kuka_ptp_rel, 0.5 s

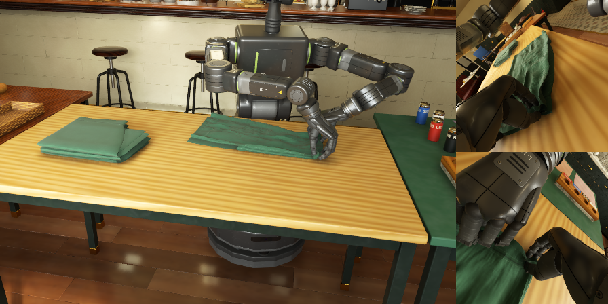R joints 97 6 -86 62 95 -63 -22, 590 80 797, -3 -13 -99, 25 96 -13, 7, tips 15 33 125, 21 55 126, 4 54 126, -12 51 122, -28 54 109. L joints 88 47 -81 94 126 -66 -69, 471 109 800, -5 -22 -97, 26 94 -23, 10, tips 15 -31 125, 21 -55 126, 4 -57 126, -13 -52 122, -28 -56 109. Torso joints 158. Base. Camera 1734 -326 1339, -90 9 -42, 8 100 2

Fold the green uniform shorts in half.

R: PTP_REL {A1 0.59, A2 -0.24, A3 -0.98, A4 -0.48, A5 0.91, A6 -0.05, A7 -0.19}
R: GRIP(0.0)
R: SET_thumb({thumb_x 1.7, thumb_y 16.2, thumb_z -6.1})
R: SET_index({index_x -0.6, index_y -9.3, index_z -3.4})
R: SET_middle({middle_x 0.2, middle_y -5.3, middle_z -2.2})
R: SET_ring({ring_x 0.0, ring_y -1.4, ring_z 0.4})
R: SET_little({little_x 0.3, little_y -2.7, little_z 0.1})
L: PTP_REL {A1 -0.35, A2 -0.02, A3 0.13, A4 -0.09, A5 0.44, A6 0.27, A7 -0.41}
L: GRIP(0.0)
L: SET_thumb({thumb_x 0.2, thumb_y -5.0, thumb_z -1.5})
L: SET_index({index_x -0.1, index_y 5.2, index_z -1.6})
L: SET_middle({middle_x -0.1, middle_y 6.5, middle_z -0.1})
L: SET_ring({ring_x -0.1, ring_y 2.4, ring_z 0.1})
L: SET_little({little_x -0.2, little_y 5.0, little_z 0.1})
